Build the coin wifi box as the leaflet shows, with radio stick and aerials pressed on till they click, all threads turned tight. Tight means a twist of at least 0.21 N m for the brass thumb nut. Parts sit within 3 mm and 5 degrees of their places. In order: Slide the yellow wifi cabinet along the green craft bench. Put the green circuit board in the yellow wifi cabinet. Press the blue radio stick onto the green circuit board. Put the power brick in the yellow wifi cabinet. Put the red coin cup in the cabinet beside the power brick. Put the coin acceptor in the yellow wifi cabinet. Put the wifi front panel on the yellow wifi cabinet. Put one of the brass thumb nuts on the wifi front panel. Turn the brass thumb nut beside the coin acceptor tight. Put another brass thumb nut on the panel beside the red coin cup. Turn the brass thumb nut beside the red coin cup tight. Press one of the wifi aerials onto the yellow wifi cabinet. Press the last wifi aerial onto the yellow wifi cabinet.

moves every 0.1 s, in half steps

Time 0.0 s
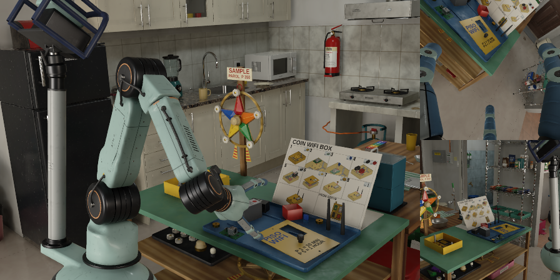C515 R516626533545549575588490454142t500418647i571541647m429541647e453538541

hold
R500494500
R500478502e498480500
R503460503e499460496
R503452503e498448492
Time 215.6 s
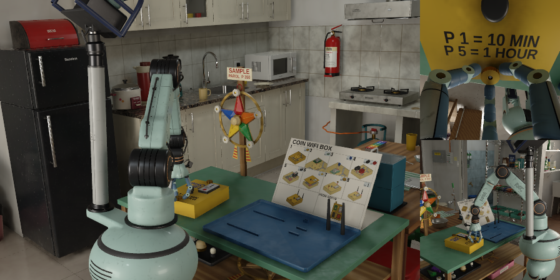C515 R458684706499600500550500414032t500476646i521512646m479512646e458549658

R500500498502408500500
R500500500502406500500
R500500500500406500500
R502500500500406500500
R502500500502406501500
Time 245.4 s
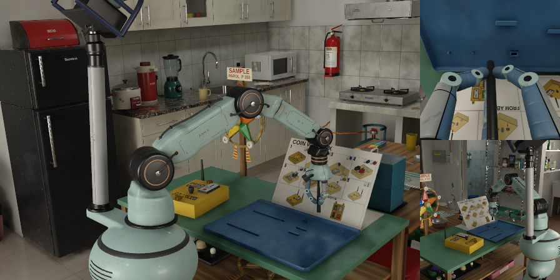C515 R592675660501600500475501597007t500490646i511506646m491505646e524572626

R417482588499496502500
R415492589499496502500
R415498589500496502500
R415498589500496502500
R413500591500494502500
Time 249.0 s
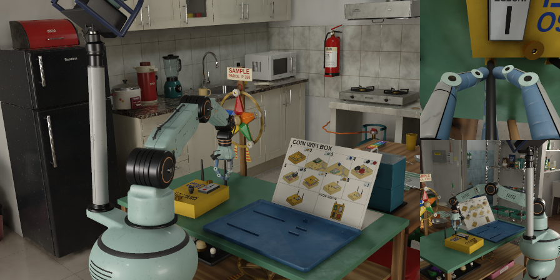C515 R509680747498600498462501592006t500490646i511507646m491505646e482585672

R500510500
R500510500
R500508500
R500508500
R500510500
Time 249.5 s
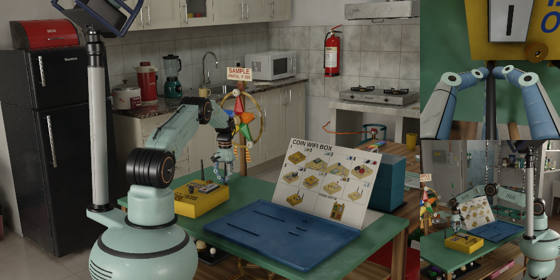C515 R509682747498600498462501592006t500490646i511507646m491505646e482586673

R500508500
hold
hold
R500508500
R500514500
R500518500
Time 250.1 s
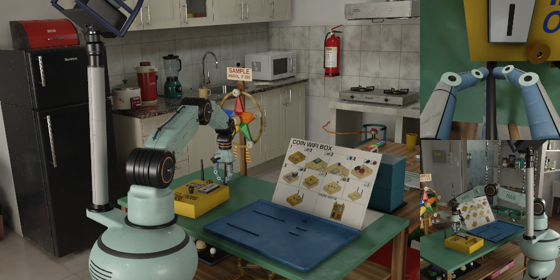C515 R509683747498600499462500592006t500490646i511507645m491505646e482587673

R500522500
R500524498i474484480m527486480
R500524500i474485481m527484479
hold
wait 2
R500514500
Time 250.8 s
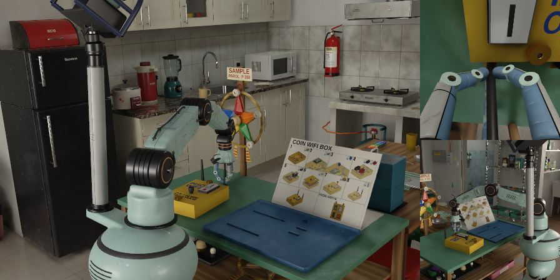C515 R509684747498600499462500592006t500490645i511507645m491505646e482588673

R500506500
R502500500
R502496500
R500494500
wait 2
R500500500
hold
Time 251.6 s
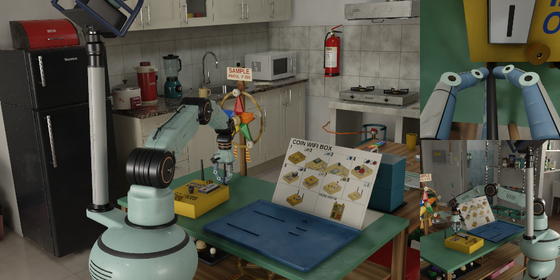C515 R509683747498600498462501592006t500490645i511507645m491505646e482587673

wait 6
Rt500519488m526485480
Rt500510495i487492492m513492492
Rt500499500i500500501m500500501
Rt500498500i502501500m498501500
Rt500496500i503502500m497502500
Rt500493500i506504499m492505499
Rt500492500i507504500m492505500
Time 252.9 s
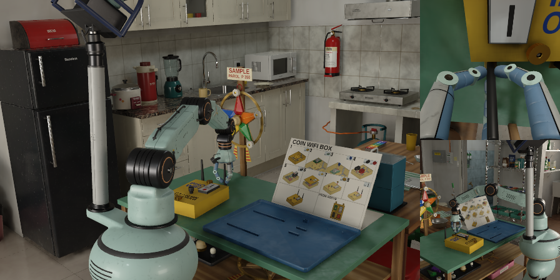C515 R509683747498600498462501592016t500485646i515509646m487507646e482587673

Rt500495500i504502500m494503500
Ri501500501
R500484500
R500460500
R500432500
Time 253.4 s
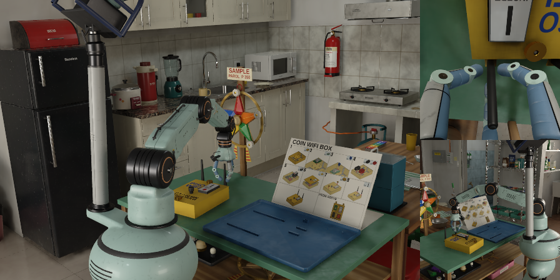C515 R509679747498600498462501592026t500480646i518510647m481511646e482584672

R500414500t500499501
R495404489505498497500
R489402470518500491500
R482412451532500488500
R477432440539500484500
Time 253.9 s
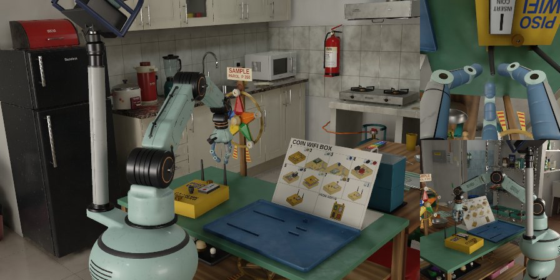C515 R507655741504599512461490592027t500479647i518510647m481511646e478558659

R476444436543500481500
R475450438543500481500
R478456446537500485500
R483466457526500489500
R489476470515500494500
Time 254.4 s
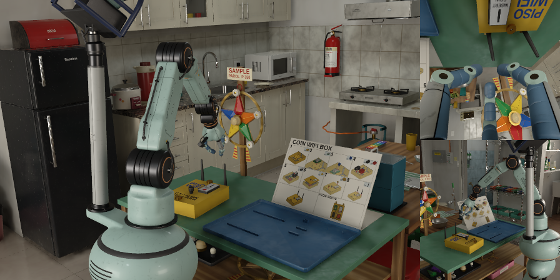C515 R502641727518587546458465583027t500479647i518510647m481511646e468533634

R495490487506500499500
hold
R500502502
hold
hold
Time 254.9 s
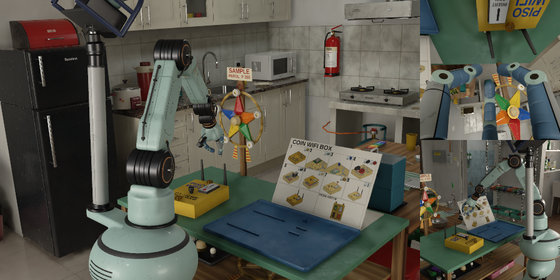C515 R501640726519585548457463582027t500479647i518510647m481511646e467532632

hold
hold
hold
hold
hold
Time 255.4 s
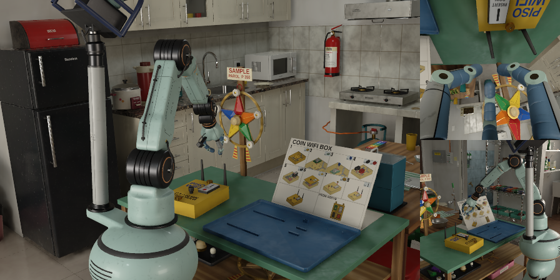C515 R501640726519586548457463582027t500479647i518510647m481511646e467532632

hold
hold
hold
hold
hold
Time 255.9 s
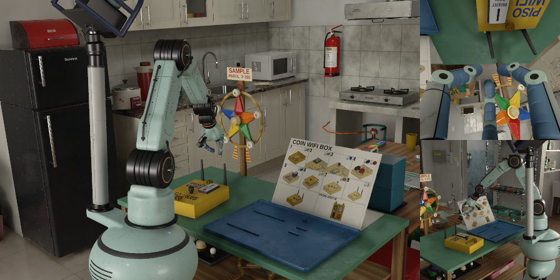C515 R501640726519586548457463582027t500479647i518510647m481511646e467532632

done
